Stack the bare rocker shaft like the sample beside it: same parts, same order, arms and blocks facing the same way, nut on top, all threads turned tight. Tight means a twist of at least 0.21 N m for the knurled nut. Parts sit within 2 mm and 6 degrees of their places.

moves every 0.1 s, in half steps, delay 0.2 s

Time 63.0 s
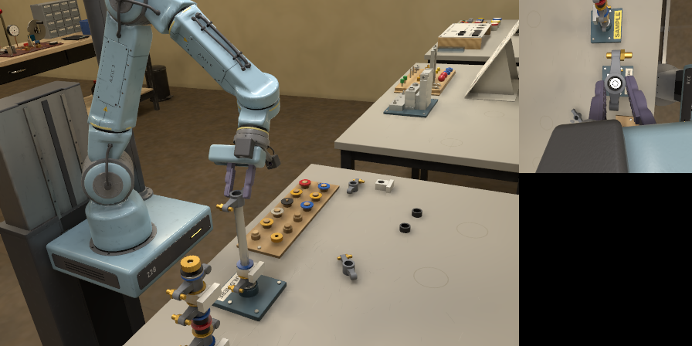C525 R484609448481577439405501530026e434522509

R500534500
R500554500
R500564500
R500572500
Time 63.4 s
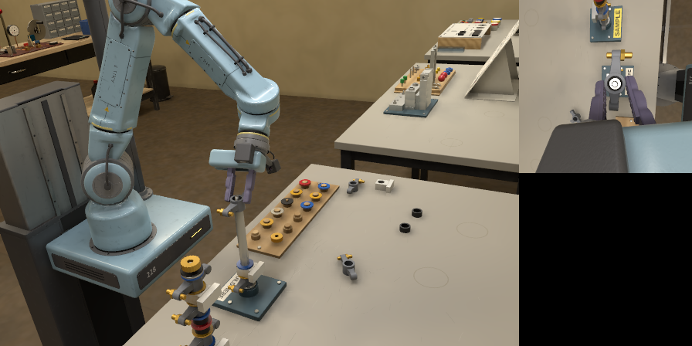C525 R484613448481577439405501530026e437523509

R500574500
R500574500
R500572500
R500562500
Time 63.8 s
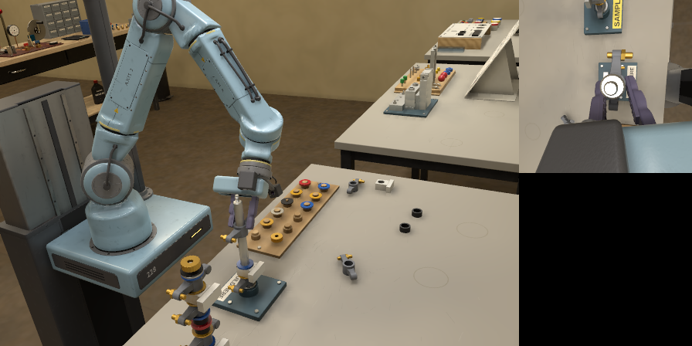C525 R484628448482577438405501530026e448529511

R500548500
R500524500
R500508500
hold
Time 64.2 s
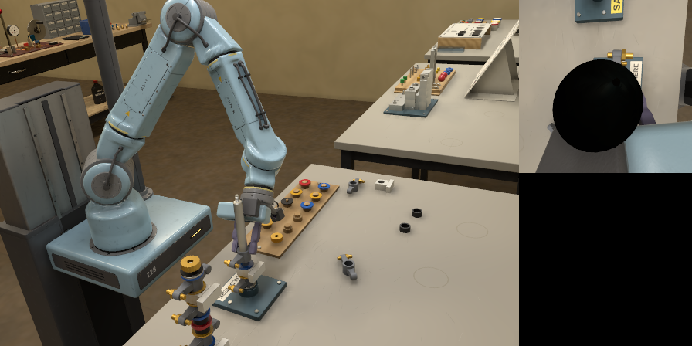C525 R484642448481577439405501530026e460536513

hold
R500500500500494500500
R500502500500488500500
R500502500500490502500
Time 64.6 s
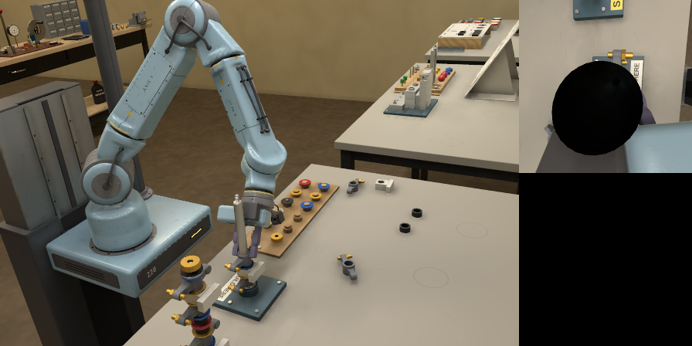C525 R484643448482577439405501530026e461537513

R500502500500496502510
R502500500500500500508
R504500499
hold
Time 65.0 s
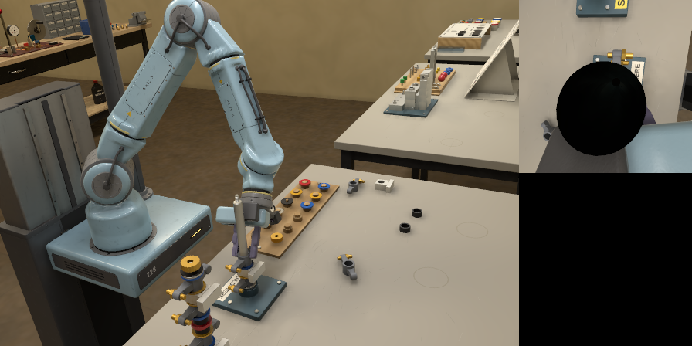C525 R484643449485577438403501525026e461537514

hold
hold
R500500500
hold
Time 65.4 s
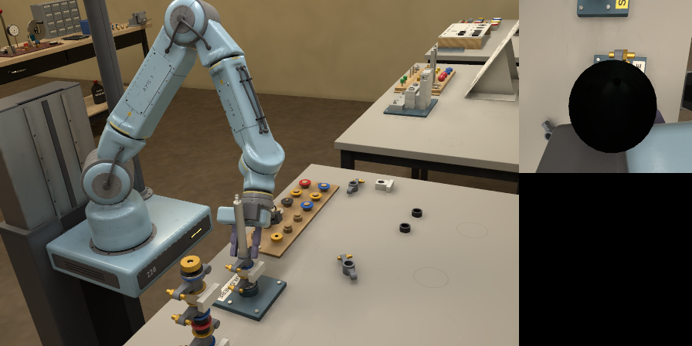C525 R484643448485577438403501525034e461537514

hold
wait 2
R502488510
R505476521
R507466537500498500500
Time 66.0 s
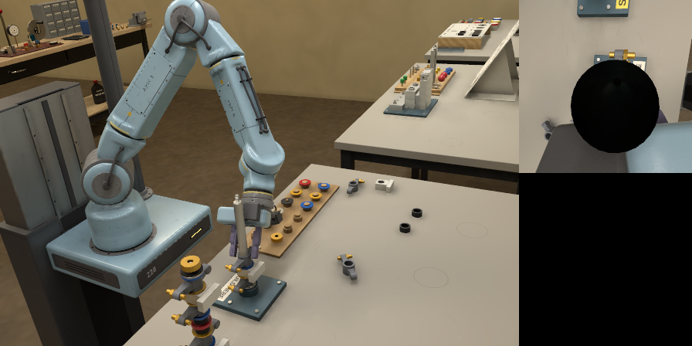C525 R485643449485577438403501525034e461537514

R512464555498494500508
R515476575498490500500
R514494587498486500500
R513510592498484500500
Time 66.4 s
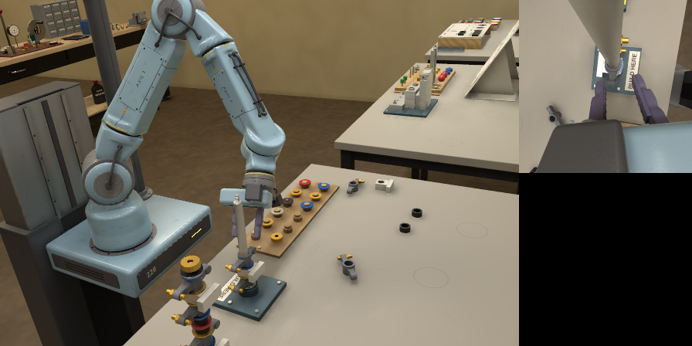C525 R487636458487576437402501522039e454532517

R511518594500482500500
R511522594500480500500
R509524593498480500500
R507528591498480500500
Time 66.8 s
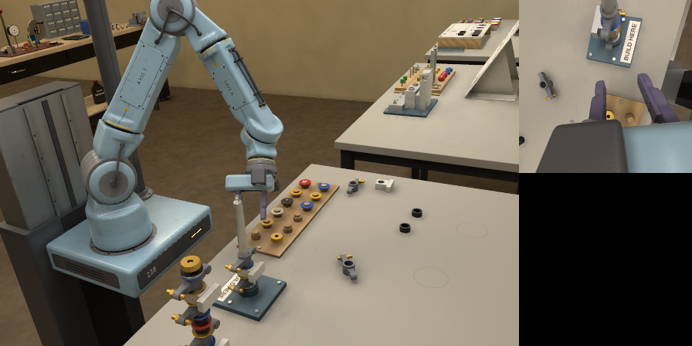C525 R489638479495576435400501509042e450532526

R507528591500480500500
R509528593500480500500
R509526591498482500500
R508528589498484500500
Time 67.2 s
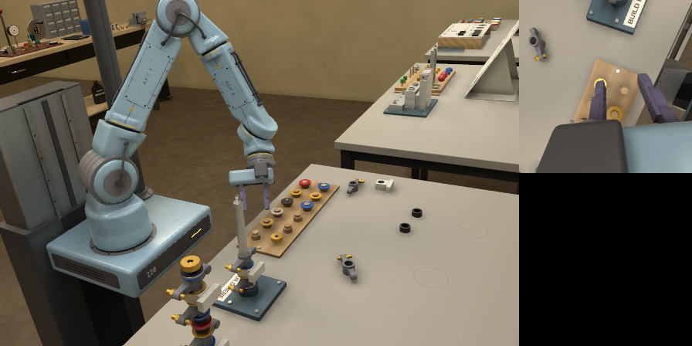C525 R491644499505575434400501494042e449535538

R509532586500484500500
R510534564500490500500
R509532537500494500500
R506520515
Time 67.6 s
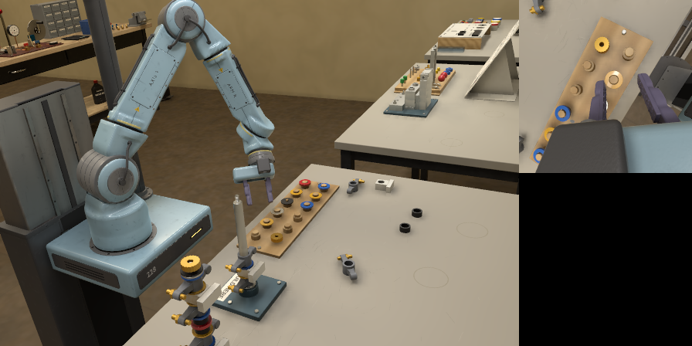C525 R493651518513574435402501482042e448540549

R501506506
hold
hold
R502518483
R506534467e530524503
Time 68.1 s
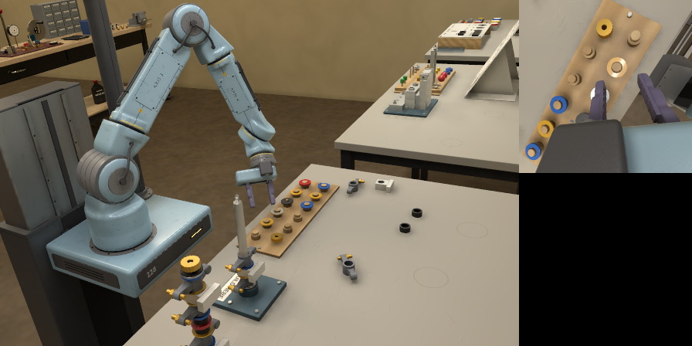C525 R494654521514574435402501480042e450544553

R508536465e532526502
R505530472
R500518484
R498510492
